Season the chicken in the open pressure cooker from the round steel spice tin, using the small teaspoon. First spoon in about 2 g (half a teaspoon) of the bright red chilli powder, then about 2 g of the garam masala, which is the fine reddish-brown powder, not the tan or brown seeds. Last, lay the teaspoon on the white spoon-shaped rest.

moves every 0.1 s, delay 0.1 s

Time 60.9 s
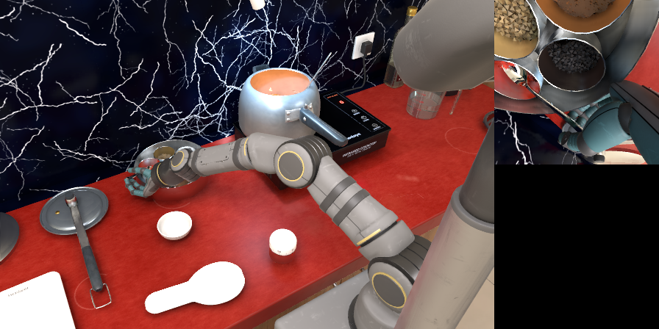C540 R423687459417501555482594470014t512526604i517553605m503552605e526626402

hold
hold
hold
hold
hold
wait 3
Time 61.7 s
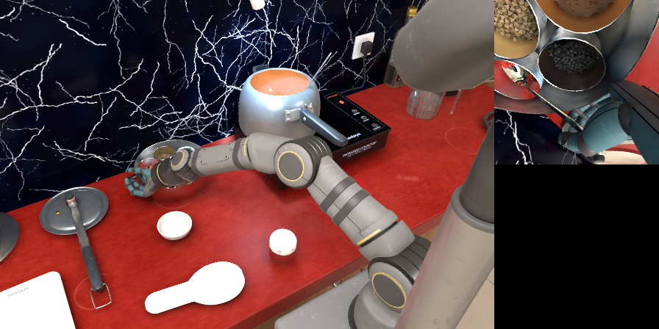C540 R423686459417501555482594470014t512526604i517553605m503552605e526626402

hold
hold
hold
hold
hold
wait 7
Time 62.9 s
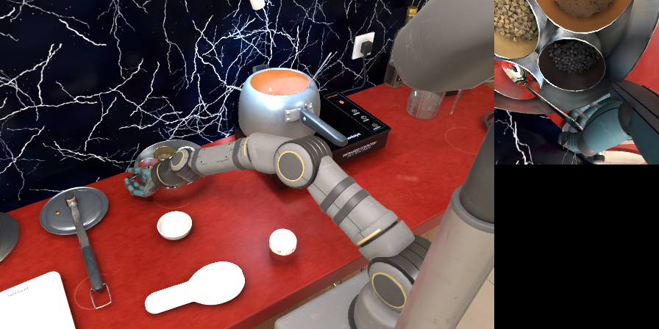C540 R423686459417501555482594470014t512526604i517553605m503552605e526626402

hold
hold
hold
hold
hold
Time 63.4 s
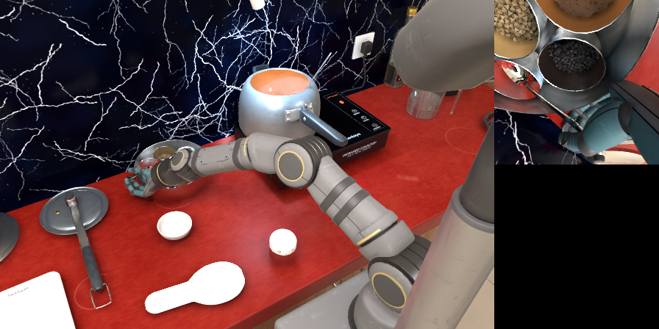C540 R423686459417501555482594470014t512526604i517553605m503552605e526626402

hold
hold
hold
hold
hold
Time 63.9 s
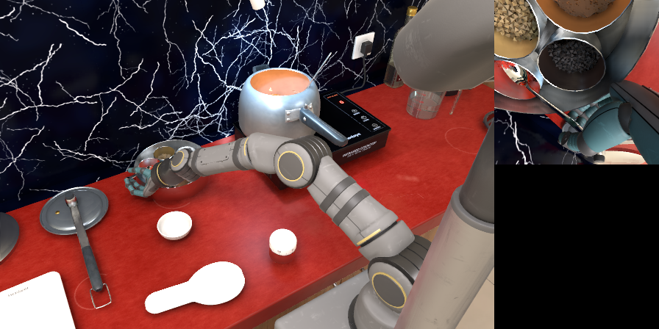C540 R423686459417501555482594470014t512526604i517553605m503552605e526626402

hold
R503500499500498500500
R505500498500496500500
R505500499
hold
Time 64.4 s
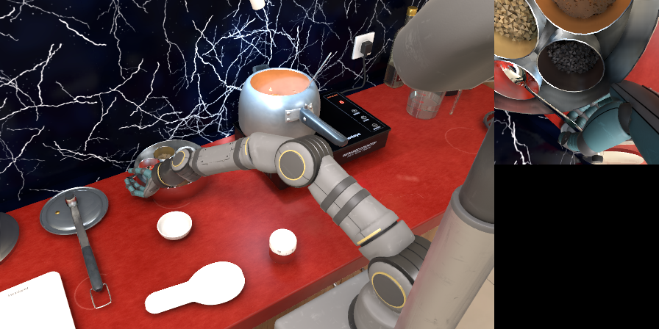C540 R424687459416501554482594470014t512526604i517553605m503552605e527626403

hold
hold
hold
hold
hold
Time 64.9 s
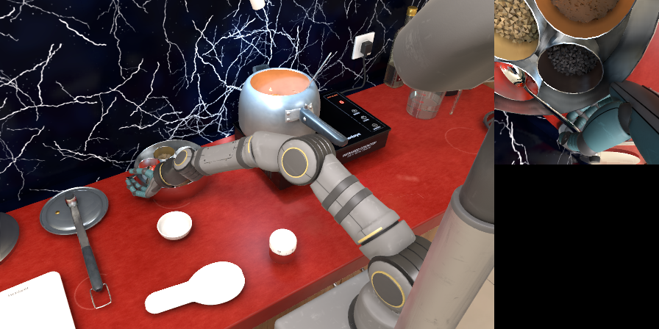C540 R424687458415501553483594470014t512526604i517553605m503552605e528626404

R502499501
hold
hold
hold
hold
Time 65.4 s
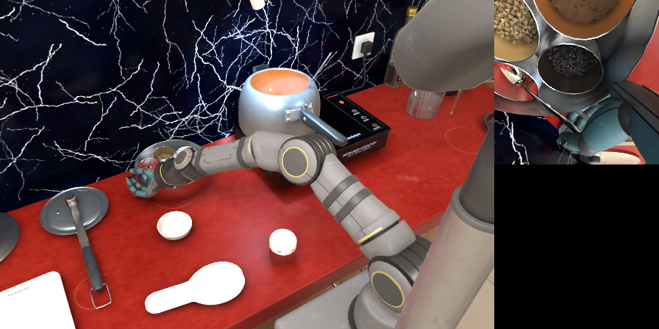C540 R425687458415501553483594470014t512526604i517553605m503552605e528626404

Rm500499500
Rt500505500i500496500m500495500
hold
R501500501500499500500i500495500
Rt501503499i500498499
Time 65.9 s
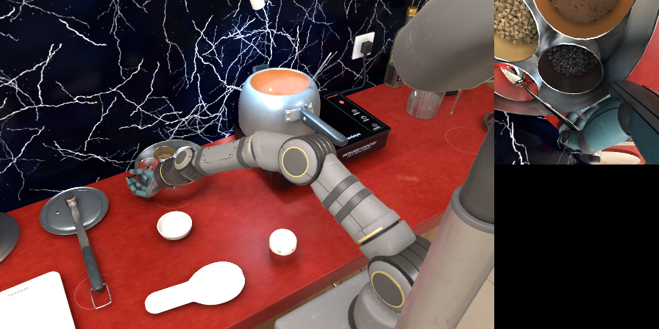C540 R425687458415501553483594470008t512529604i517551605m503549605e529626404

Rt501509497i500494498m500496498
Rt502514495i500491497m500495498
Rt501514495i500491497m500495498
hold
Rt501510496m501496498
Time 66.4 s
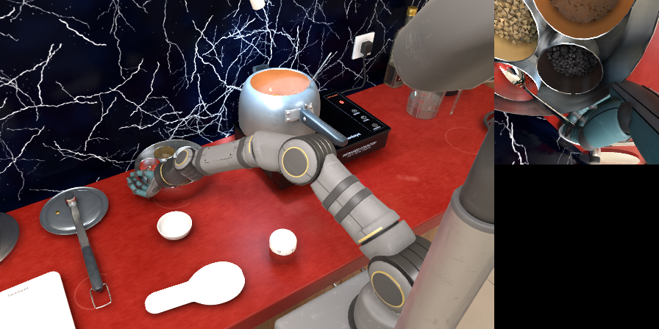C540 R425687458415502552483594469000t513536603i518546604m503545604e529626404

Rt501507498i499494498
Rt500505498i499496498m500497499
Rt500503499i500497499m500498499
Rt500501500i500499500m500499500
hold
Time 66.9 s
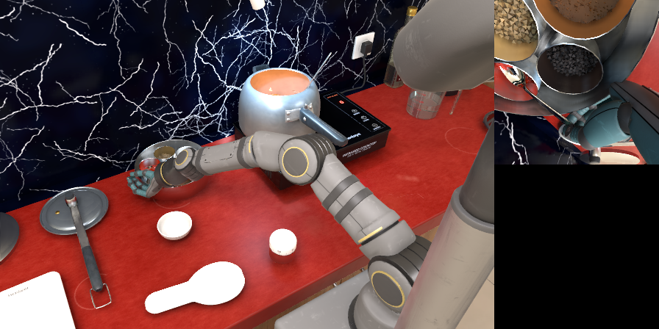C540 R425687458415502552483594469000t513535603i517546604m503545605e529626404

Rt500504499i500497499
Rt501510496i500493497m500496498
R501499500t502515493i500490495m500495497
Rm500495497
Ri499490496m500494498
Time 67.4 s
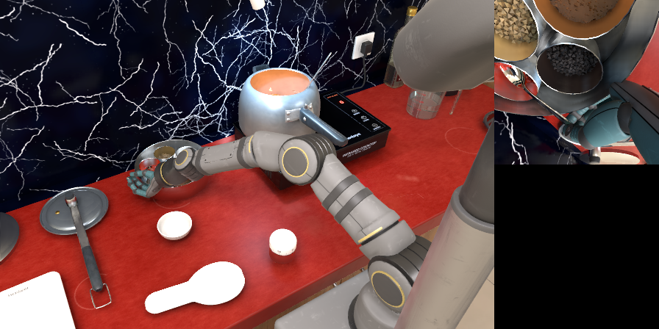C540 R425687458415502552483594469000t513536603i518545604m503545604e529626404

hold
Rt501508497i499493498m501496498
hold
hold
hold
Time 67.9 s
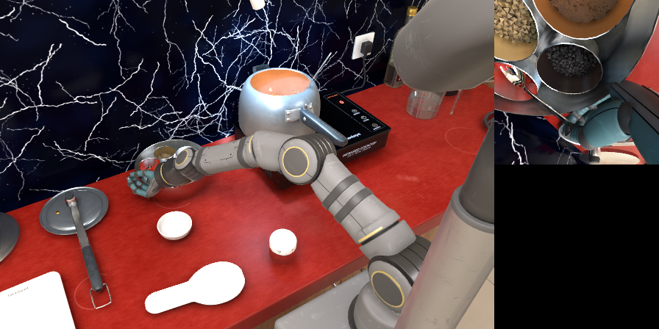C540 R425687458415501552483594470000t513535603i517545605m504545605e529626404

hold
hold
hold
hold
hold
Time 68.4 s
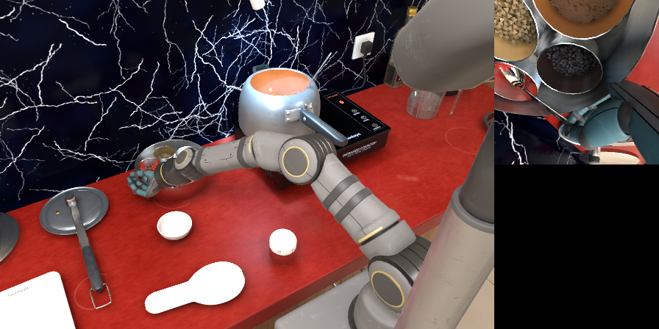C540 R425687458415501552483594469000t513535603i517545605m504545605e529626404

hold
hold
hold
hold
hold
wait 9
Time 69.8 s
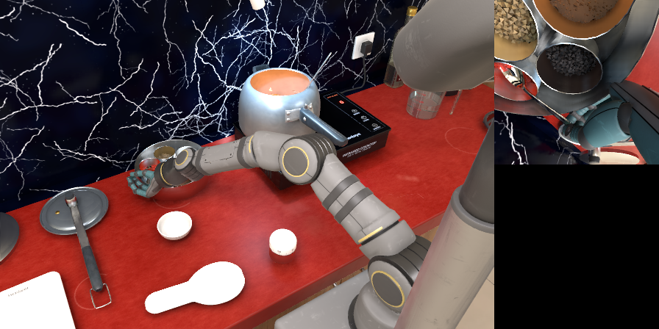C540 R425687458415501552483594469000t513535603i517545605m504545605e529626404

hold
hold
hold
hold
hold
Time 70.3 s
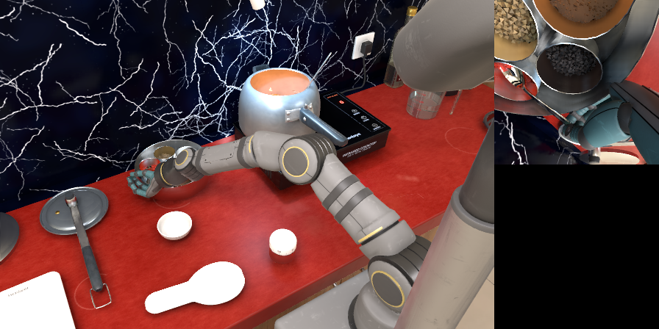C540 R425687458415501552483594469000t513535603i517545605m504545605e529626404

hold
hold
hold
hold
hold
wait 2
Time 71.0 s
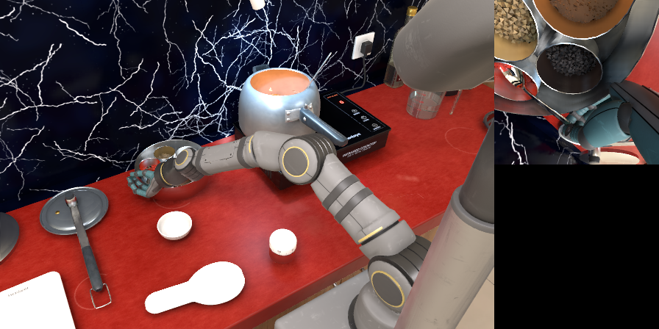C540 R425687458415501552483594469000t513535603i517545605m504545605e529626404

Rm500497499
hold
hold
Rt500507498i500495498m500497499
Rt500502499i500498499m500499499
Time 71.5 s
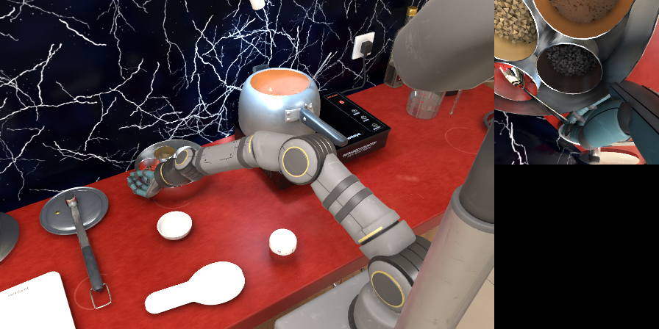C540 R425687458415501552483594469000t513535603i517545605m504545605e529626404

Rt500499500i500501500m500501500
Rt500499500i500501500m500502500
Rt500498500i500502500m500502500
Rt500498500i500502500m500503500
Ri500502500m500502500
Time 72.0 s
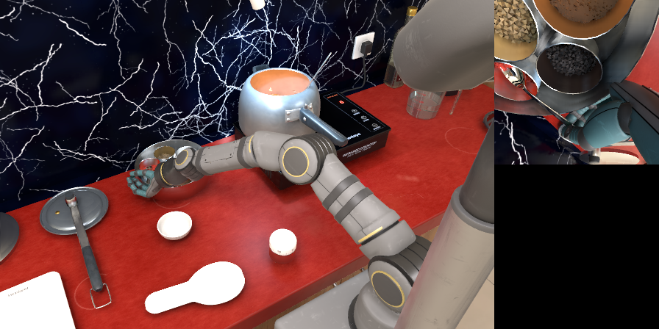C540 R425687458415501552483594469001t513533604i518547605m504547605e529626404

Ri500502500
hold
hold
hold
R502500500
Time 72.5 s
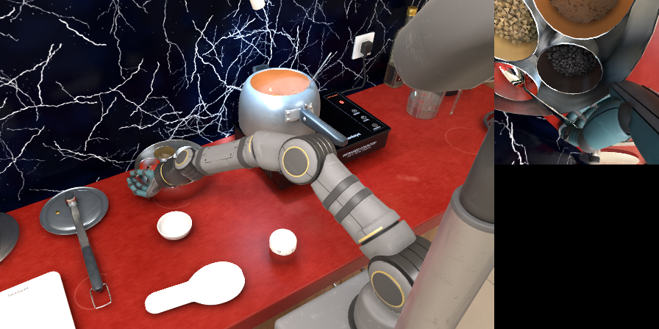C540 R425687458415501552483594469005t513532603i518550605m504549605e529626404

R503500499
hold
Ri500499500
hold
hold
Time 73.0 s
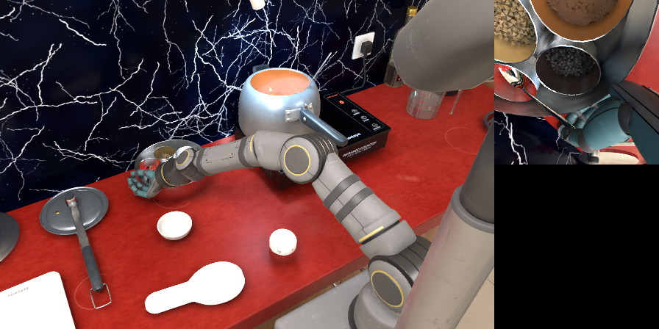C540 R425687458415501552483594470005t513532603i518549605m504549605e529626404

hold
Rt499498501i500501501m500499500
Rt500499500i500501500
Rt500505499i500497499m500498499
Rt501512496i500491497m500496498
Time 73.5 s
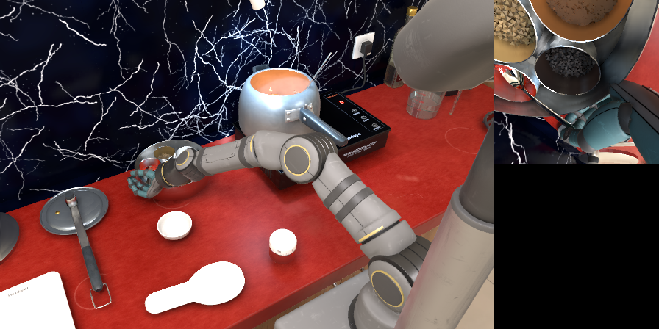C540 R425687458415501552483594470005t513531604i518550605m504548605e529626404

Rt502517494i499489496m500494498
Rt501513495
Rt500505498i500496498m500498499
Rt500504499i500497499
Rt500503499i500498499m500499499
